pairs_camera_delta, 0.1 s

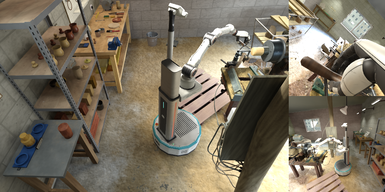R 1143 -613 2045, 44 67 60, 90 -36 -25, 26, tips 22 38 177, 31 86 178, 7 86 177, -18 82 172, -39 84 155. Base. Camera 1387, -5 -69 -72

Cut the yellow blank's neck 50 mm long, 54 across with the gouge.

position x=+1 y=+2 z=-3 rotation rx=-0.1 ry=+0.3 rz=+0.2 grip=-15 thumb thumb_x=-2 thumb_y=+27 thumb_z=-8 index index_x=-1 index_y=-13 index_z=-4 middle middle_x=+0 middle_y=-10 middle_z=-5 ring ring_x=+1 ring_y=-4 ring_z=-1 | base forward=+0 left=+0 turn_left=+0.0
